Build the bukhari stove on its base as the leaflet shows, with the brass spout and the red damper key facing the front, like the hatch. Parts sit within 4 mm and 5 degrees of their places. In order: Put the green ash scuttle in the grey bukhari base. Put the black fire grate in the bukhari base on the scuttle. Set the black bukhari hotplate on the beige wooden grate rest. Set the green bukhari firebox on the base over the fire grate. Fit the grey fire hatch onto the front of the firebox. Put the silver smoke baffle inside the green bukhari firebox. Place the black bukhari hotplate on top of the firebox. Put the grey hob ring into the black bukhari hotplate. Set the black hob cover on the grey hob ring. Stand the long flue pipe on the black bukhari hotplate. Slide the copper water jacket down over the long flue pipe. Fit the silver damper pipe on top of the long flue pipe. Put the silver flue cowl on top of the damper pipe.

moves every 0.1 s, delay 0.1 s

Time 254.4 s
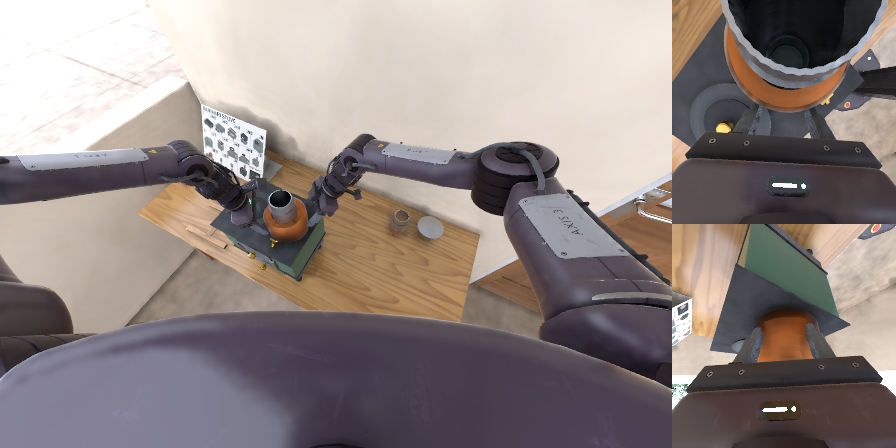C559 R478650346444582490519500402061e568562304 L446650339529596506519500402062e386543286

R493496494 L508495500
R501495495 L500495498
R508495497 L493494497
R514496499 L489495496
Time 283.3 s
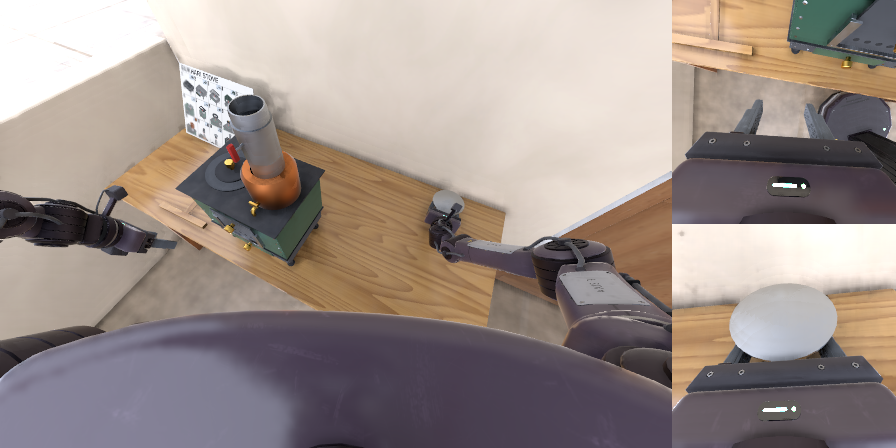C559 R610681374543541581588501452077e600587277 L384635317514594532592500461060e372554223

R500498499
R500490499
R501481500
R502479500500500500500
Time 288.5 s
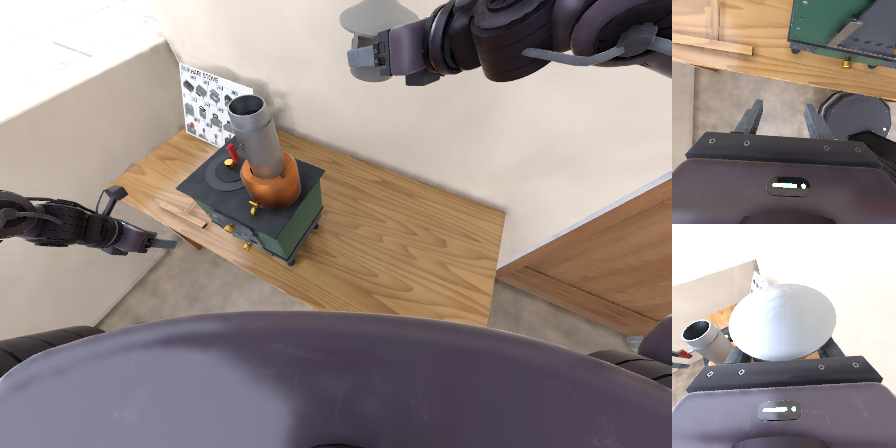C559 R513540355450540577584500555077e618526273 L384635317514594532592500461060e372554223

R449499487500492500500
R449499487501492500500
R449498487501492501500
R449498487500491501500e467491522
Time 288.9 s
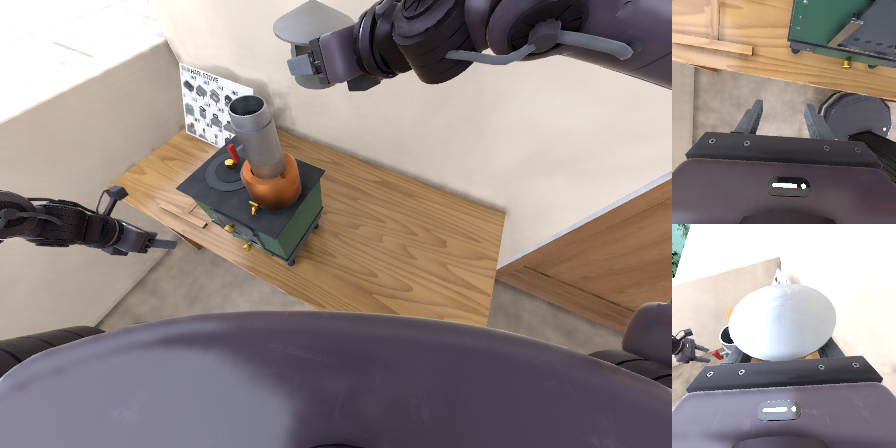C559 R490540350441540570576500565077e606521285 L384635317514594531592500461060e372554223

R450499487500491500500
R452500487501492500500
R456502488501493501500
R471508492500495501500
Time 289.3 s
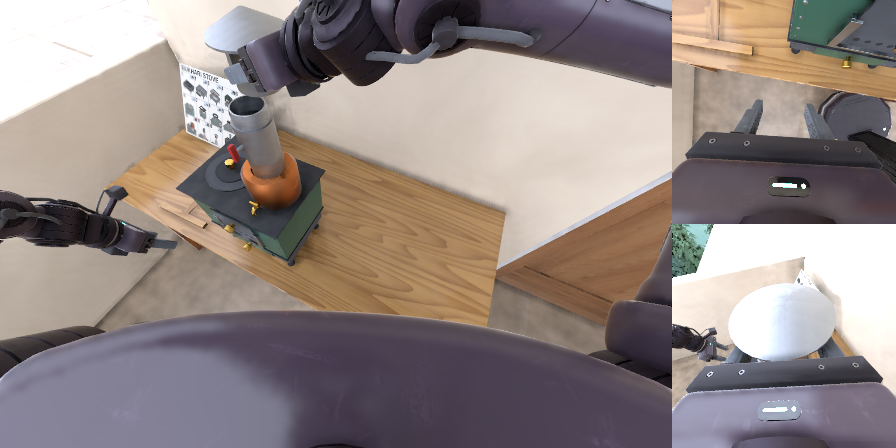C559 R467541346432540562567500574077e591518294 L385635317514594532592500461060e372554223

R487513495
R498509497500499500500
R502502498
hold
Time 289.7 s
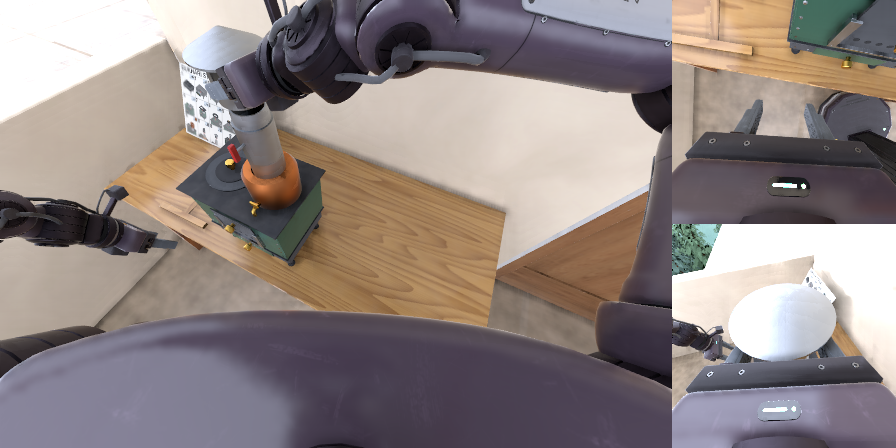C559 R461545344430540559565500576077e585519298 L385635317514594531592500460060e372554223

hold
R501500499
R502502499
R503503498
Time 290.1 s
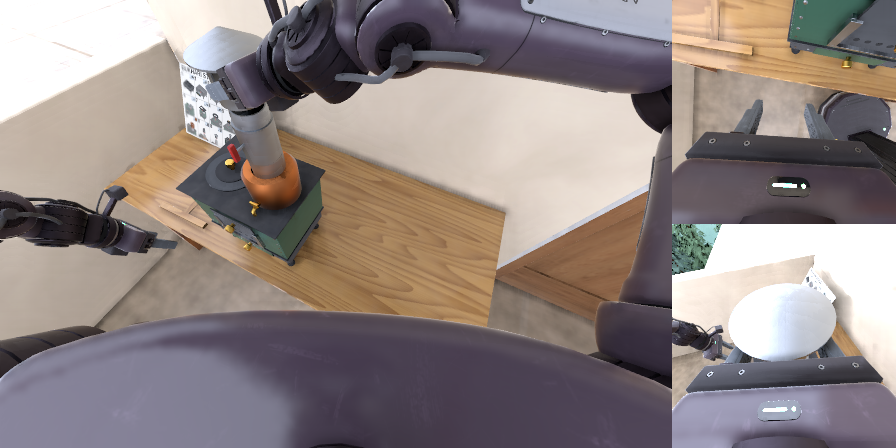C559 R461545344430541559565500576077e585519298 L385635317514594532592500461060e372554223

R502504498
R502504498
R501504498
R501504499
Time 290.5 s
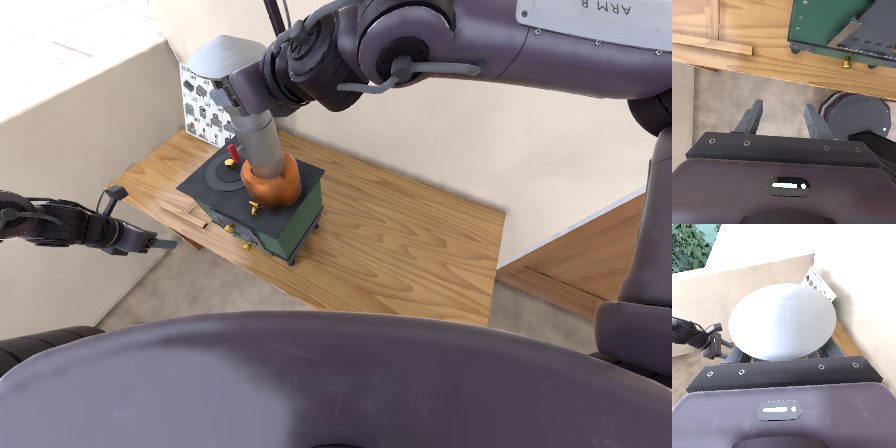C559 R461548344430541559565500576077e586521298 L385635317514594532592500460060e372554223

R501504499
R501504499
R501505498
R501505498
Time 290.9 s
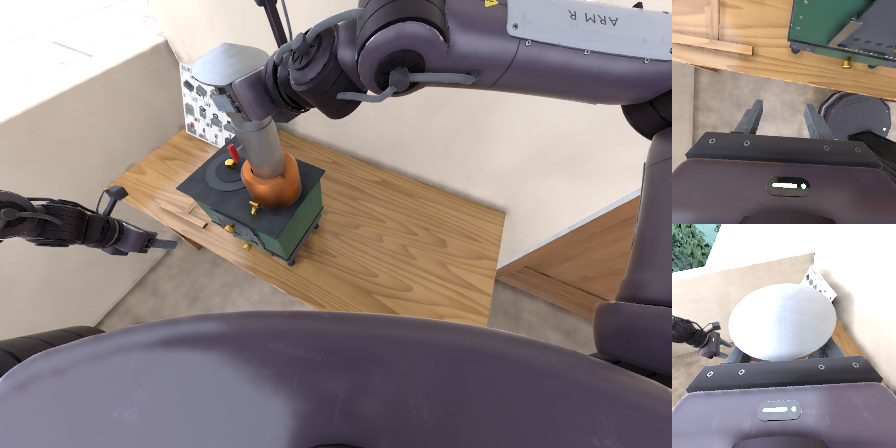C559 R461550344430540559565500576077e586522298 L385635317514594532592500461060e372554223

R502504499
R502504499e500500500
R501505498
R501504498
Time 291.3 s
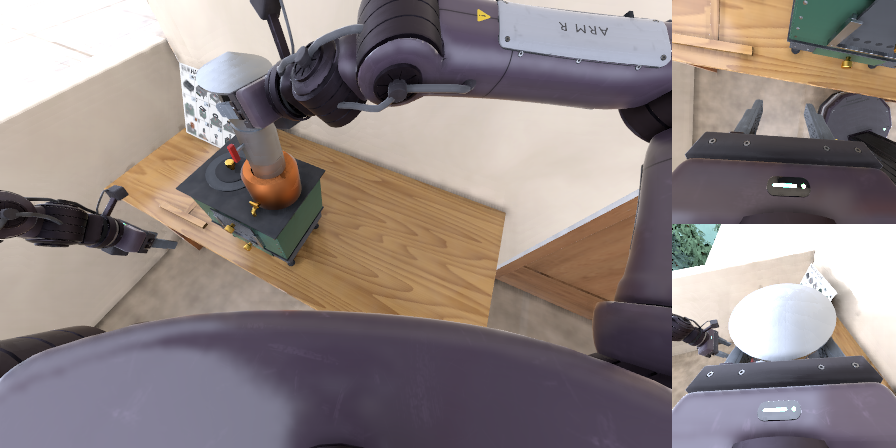C559 R461553344430540559565500576077e586523299 L385635317514594532592500460060e372554223

R501505498
R501504499
R501503499
R501501498
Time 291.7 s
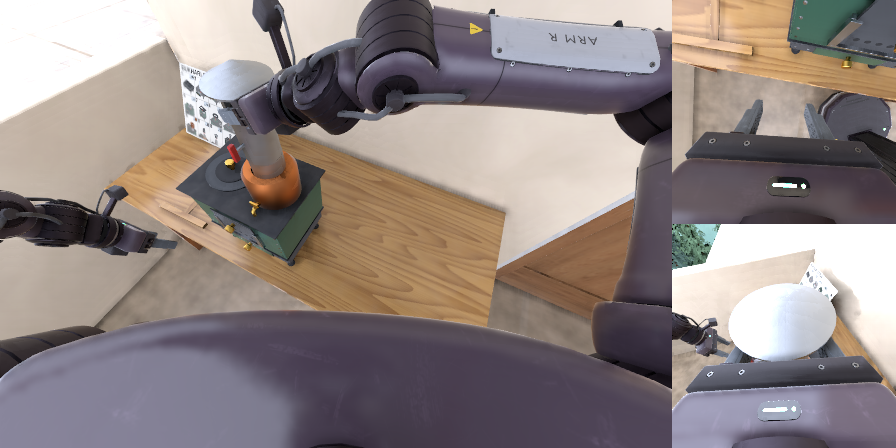C559 R461555344430541559565500576077e586524299 L385635317514594532592500461060e372554223

hold
hold
R501499499
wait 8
R501499499500500500523
hold
hold
hold
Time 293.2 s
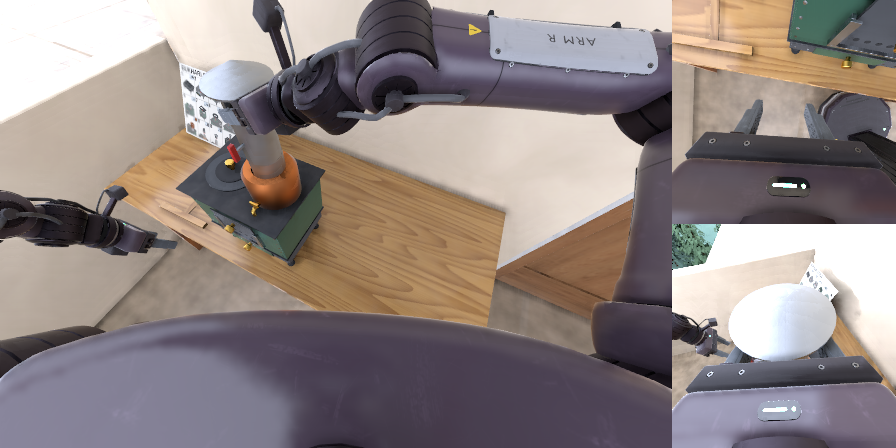C559 R461555344430541559565501576077e586524299 L385635317514594532592500460060e372554223

hold
hold
hold
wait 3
R509495491
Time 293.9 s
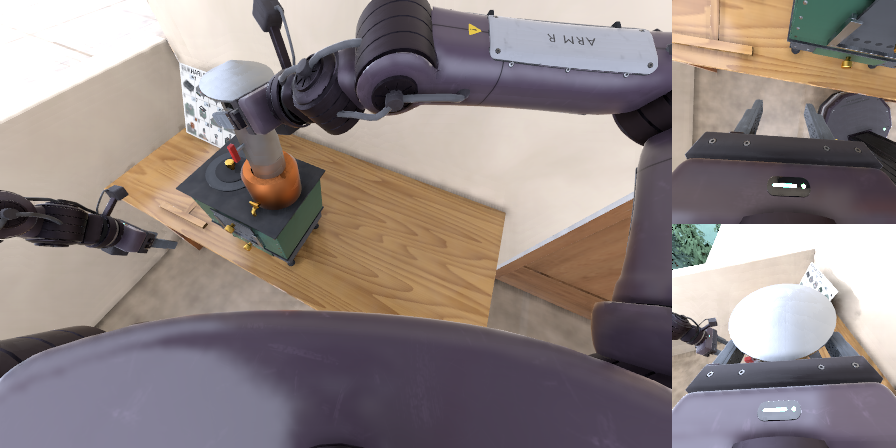C559 R461555345430541559565500576100e586524299 L385635317514594532592500461060e372554223

R518491484
R526487479
R529487476
R528499477
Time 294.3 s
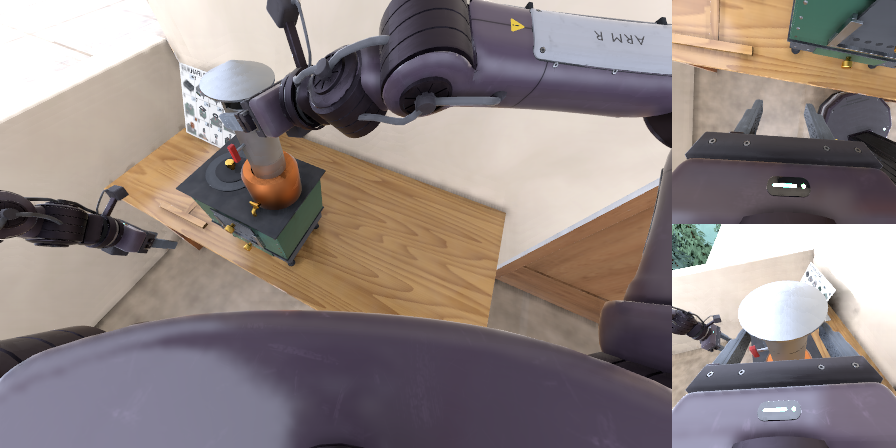C559 R468552339430540559565500576100e593523295 L385635317514594532592500460060e372554223

R524513481
R517519487500500500500
R510517491
R505510495
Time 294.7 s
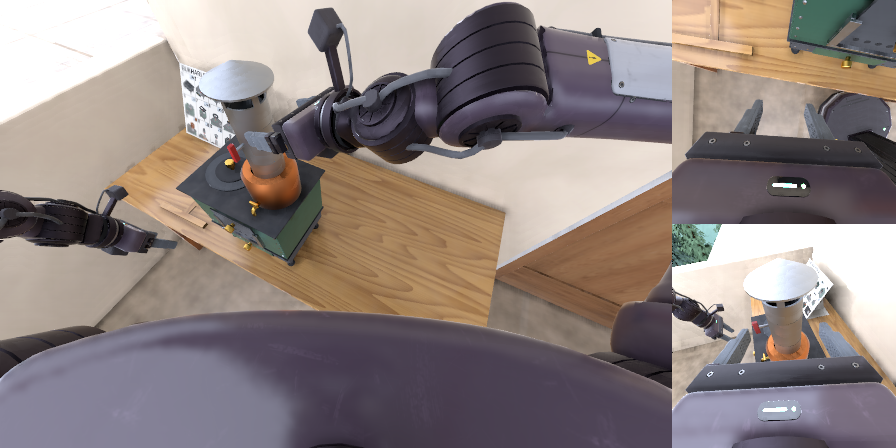C559 R478555331430540559565500576100e602526290 L384635317514594532592500461060e372554223

hold
hold
hold
hold
hold
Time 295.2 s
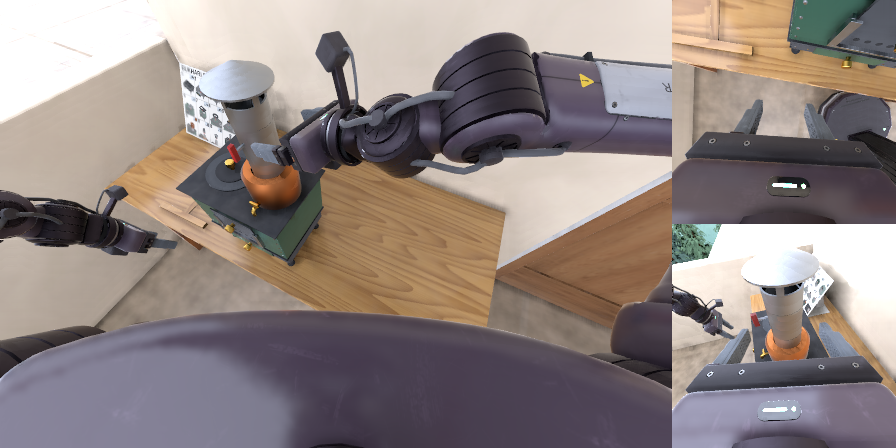C559 R479558330430540559565500576100e603527290 L385635317514594532592500461060e372554223

hold
R502499499
hold
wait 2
R511500498e510500492
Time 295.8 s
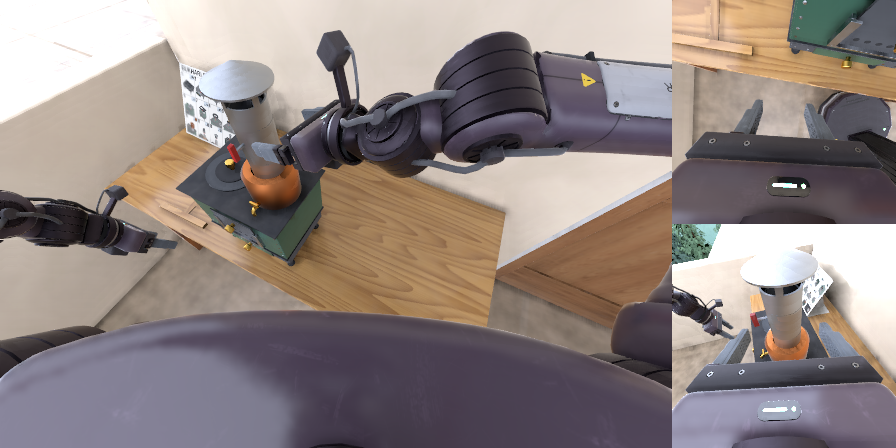C559 R479558330430540559565500576100e604527289 L385635317514594532592500460060e372554223

R522500497
R533499495
R540498494
R541499495
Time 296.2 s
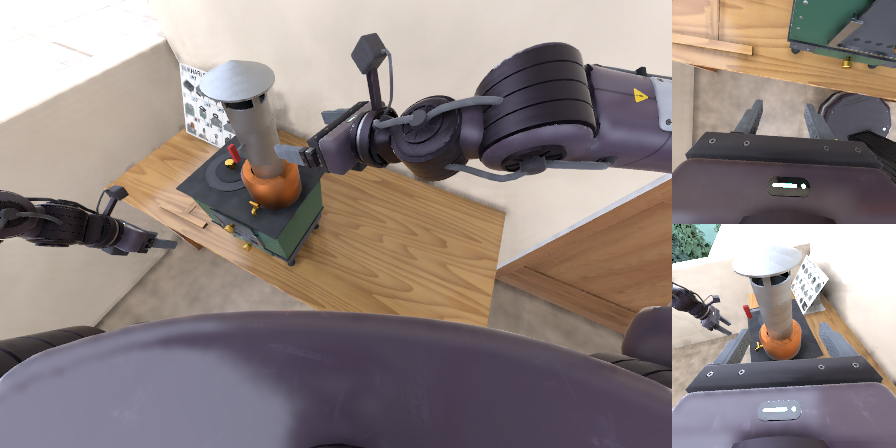C559 R490558329430540559565500576100e612529282 L385635317514594532592500460060e372554223

R538500495
R529500496
R519500498
R509500499
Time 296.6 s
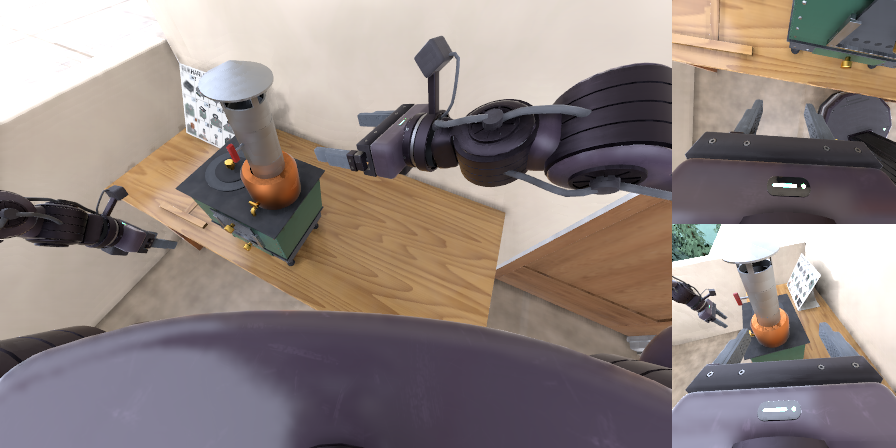C559 R504558327430540559565500576100e624535265 L384635317514594532592500461060e372554223

R503499499
hold
hold
hold
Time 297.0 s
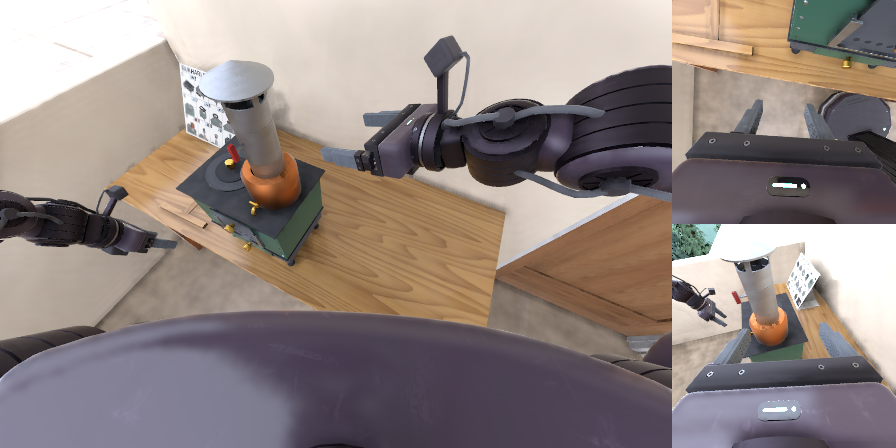C559 R505558327430540559565500576100e626536262 L384635317514594532592500461060e372554223

hold
hold
hold
hold
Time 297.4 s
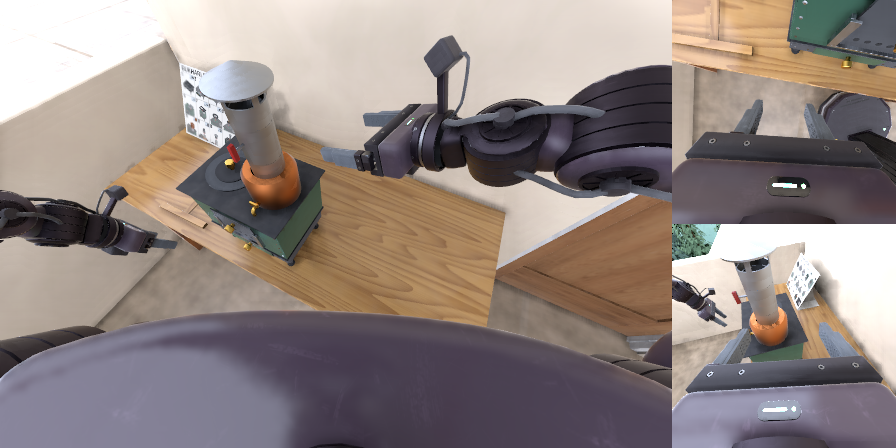C559 R505558327430540559565500576100e626536263 L384635317514594532592500460060e372554223

hold
hold
hold
hold
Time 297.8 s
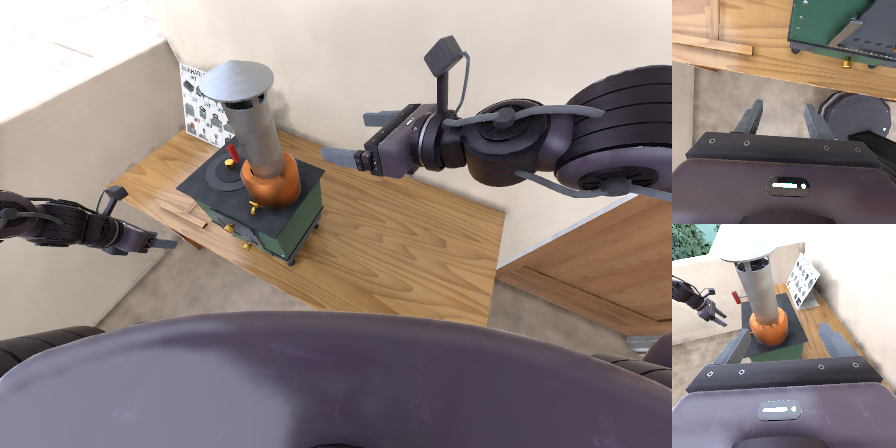C559 R505558327430540559565500576100e626536263 L384635317514594532592500461060e372554223

done
